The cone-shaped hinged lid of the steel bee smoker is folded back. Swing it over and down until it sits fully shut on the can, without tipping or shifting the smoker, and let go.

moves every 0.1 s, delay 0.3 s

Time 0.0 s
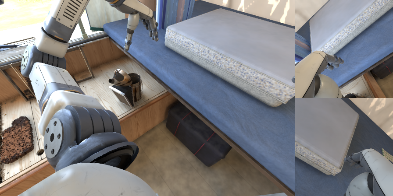C550 R595548314501600500581500558096t515488623i521606624m504606625r487607622l472604602e580517233 L495555359500600500419500441096t515512623i521394624m504394625r487393622l472396602e432552323

hold
L493503498500499500500
L483507496499497501500
L472512493499496501500
L464516491498495502500
L460517490498494502500
L459518490498494502500e486522476
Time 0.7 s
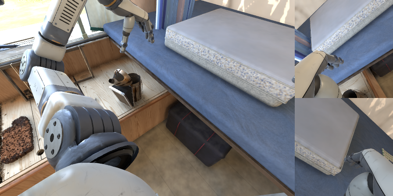C550 R595548314500600500581500558096t515488623i521606624m504606625r487607622l472604602e580517233 L490557358499600500421499439096t515512623i521394624m504394625r487393622l472396602e431554322

L459519489498494502500e486521473
L459520489498494502500
L460521490498494503500
L461522490498494503500e491517470
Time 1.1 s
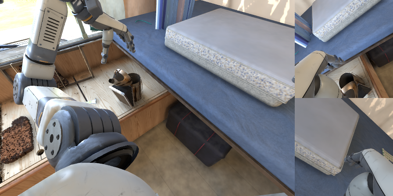C550 R595548314500600500581500558096t515488623i521606624m504606625r487607622l472604602e580517233 L472564353497600497426496432096t515512623i521394624m504394625r487393622l472396602e425564312

L462523489498494502500e488510464
L463524488498493502500e490509463
L465527488498493502500
L468531488498494502500
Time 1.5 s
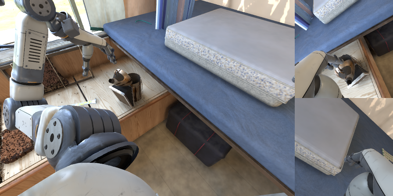C550 R595548314500600500581500558096t515488623i521606624m504606625r487607622l472604602e580517233 L457573349495600494432492427096t515512623i521394624m504394625r487393622l472396602e420573300

L478530489498495502500
L490524492499496502500
L498515496499498501500
L500506498
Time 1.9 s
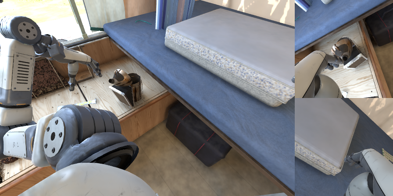C550 R595548314500600500581500558096t515488623i521606624m504606625r487607622l472604602e580517233 L441586343493599490441488420096t515512623i521394624m504394625r487393622l472396602e418579284

hold
hold
L500502500
L502511500501500500500
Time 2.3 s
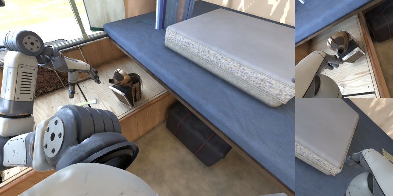C550 R595548314500600500581500558096t515488623i521606624m504606625r487607622l472604602e580517233 L440592341492599488443486419096t515512623i521394624m504394625r487393622l472396602e419582279

L505521501
L506528502502499499500
L507529504
L508527506502500499500
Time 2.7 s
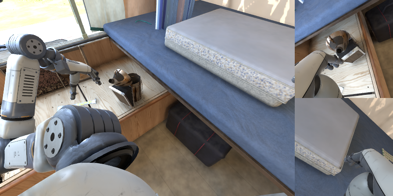C550 R595548314501600500581500558096t515488623i521606624m504606625r487607622l472604602e580517233 L440594341492599489443486419096t515512623i521394624m504394625r487393622l472396602e420583278

L508521507
L507510509502500499500
L507499510503500498500
L507490511504500497500
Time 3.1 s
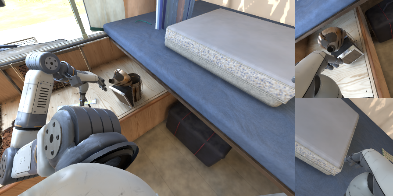C550 R595548314501600500581500558096t515488623i521606624m504606625r487607622l472604602e580517233 L443607343493599491443489418096t515512623i521394624m504394625r487393622l472396602e423589273

L508486511503500497500
L510484514503500498500
L513484518503500498500
L516485522504500498500
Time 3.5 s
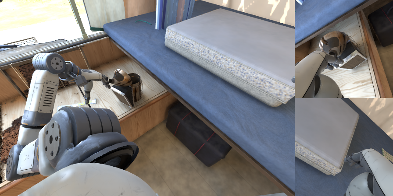C550 R595548314501600500581500558096t515488623i521606624m504606625r487607622l472604602e580517233 L447606348497600496443494418096t515512623i521394624m504394625r487393622l472396602e425591275

L518488525504500497500m500496499
L519492527504500497500m501496499
L520496528504500497500m501496500
L520501527503500497500m501498500
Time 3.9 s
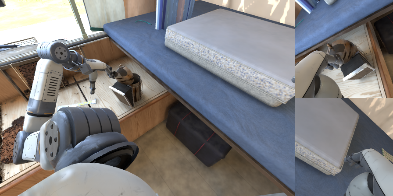C550 R595548314501600500581499558096t515488623i521606624m504606625r487607622l472604602e580517233 L453599356500600501443501418096t515512623i521394624m503396626r487393622l472396602e424589284

L519505526503500498500m501499500
L517506525504500498500m501500500
L516507522504500497500
L514509520504500497500
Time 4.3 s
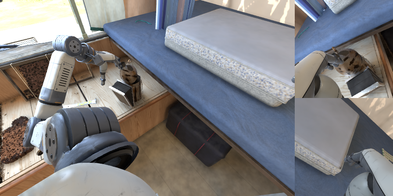C550 R595548314501600500581500558096t515488623i521606624m504606625r487607622l472604602e580517233 L461597368505600506444508418096t515512623i521394624m504392625r487393622l472396602e426588293

L513511518504500498500m500501500
L511512516504500498500
L509511514503500498500m499501500
L507510511502500498500
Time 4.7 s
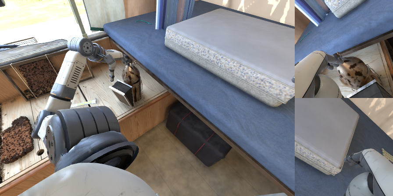C550 R595548314501600500581499558096t515488623i521606624m504606625r487607622l472604602e580517233 L468601378508599512444514418096t515512623i521394624m505392625r487393622l472396602e429588298

L506509508502500499500
L504508506502500499500
L503506504
L501503502
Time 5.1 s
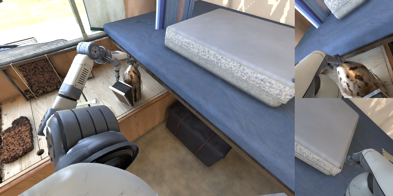C550 R595548314501600500581499558096t515488623i521606624m504606625r487607622l472604602e580517233 L472605384511598516444519419096t515512623i521394624m504393625r487393622l472396602e432589300

hold
hold
L497487498
L492473497
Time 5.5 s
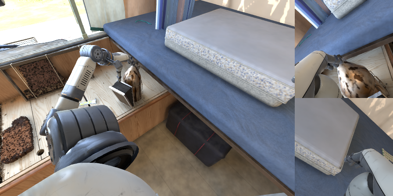C550 R595548314501600500581500558096t515488623i521606624m504606625r487607622l472604602e580517233 L473608385511598517444520419096t515512623i521394624m504393625r487393622l472396602e433590300

L486463497
L480460497500500500500
L474460499
L471464501
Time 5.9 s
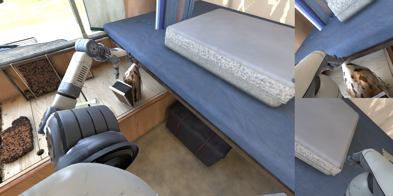C550 R595548314501600500581500558096t515488623i521606624m504606625r487607622l472604602e580517233 L471602385511598517444521419096t515512623i521394624m504393625r487393622l472396602e432589301

L473470502
L477476502
L486487501
L495496500
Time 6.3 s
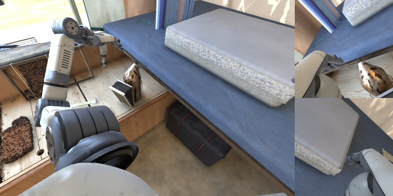C550 R595548314500600500581500558096t515488623i521606624m504606625r487607622l472604602e580517233 L459584384512598517445521419096t515512623i521394624m504393625r487393622l472396602e429582305

hold
hold
hold
hold
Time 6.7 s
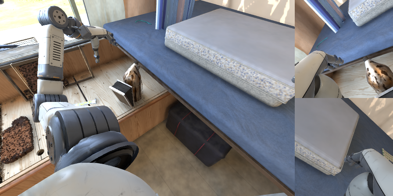C550 R595548314500600500581500558096t515488623i521606624m504606625r487607622l472604602e580517233 L454579384512598517444521419096t515512623i521394624m504393625r487393622l472396602e429579308

hold
hold
hold
hold
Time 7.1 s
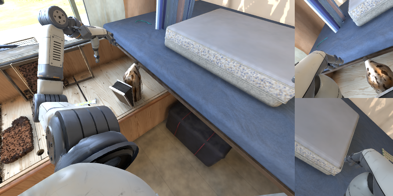C550 R595548314501600500581500558096t515488623i521606624m504606625r487607622l472604602e580517233 L454579385511598517444521419096t515512623i521394624m504393625r487393622l472396602e428579308

hold
hold
hold
hold
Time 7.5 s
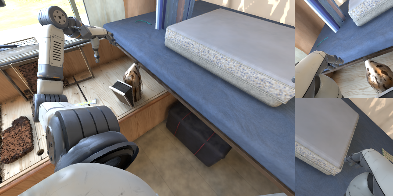C550 R595548314501600500581500558096t515488623i521606624m504606625r487607622l472604602e580517233 L454579385511598517444521419096t515512623i521394624m504393625r487393622l472396602e428579308

done
